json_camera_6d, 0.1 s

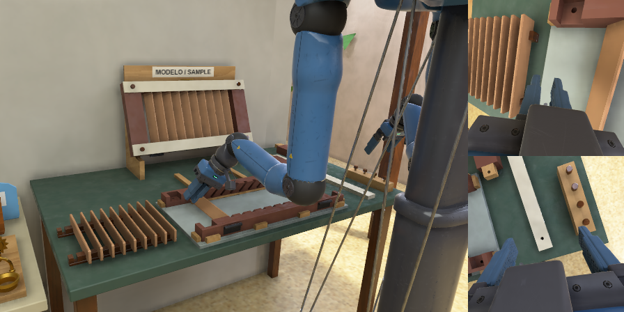R 552 -27 1458, -27 66 70, 90 -8 43, 94. L -135 127 1198, -65 72 24, 68 42 60, 19. Base. Camera 558, 5 -95 -30
{"right": {"position": [0.552, -0.027, 1.458], "rotation": [-0.340, -0.743, 0.576, 0.901, -0.082, 0.425], "gripper": 0.094}, "left": {"position": [-0.135, 0.127, 1.198], "rotation": [-0.332, -0.557, 0.761, 0.681, 0.418, 0.602], "gripper": 0.019}, "base": [0.000, 0.000, 0.000]}

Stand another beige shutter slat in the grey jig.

{"right": {"position": [0.553, -0.027, 1.459], "rotation": [-0.339, -0.743, 0.577, 0.902, -0.082, 0.425], "gripper": 0.094}, "left": {"position": [-0.177, 0.130, 1.172], "rotation": [-0.352, -0.568, 0.744, 0.720, 0.344, 0.603], "gripper": 0.019}, "base": [0.000, 0.000, 0.000]}
